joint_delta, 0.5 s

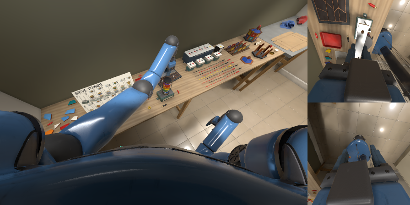R joints 40 -5 119 0 -113 0, 316 -416 99, 0 0 -100, -65 -76 0, 69. L joints -26 60 47 0 -107 -34, 662 -69 279, 1 0 -100, -87 -49 -1, 23. Torso joints 772. Base. Camera 96 3 840, 48 2 -87, 5 -100 0

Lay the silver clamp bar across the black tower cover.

L494488524500488511477 B500500500
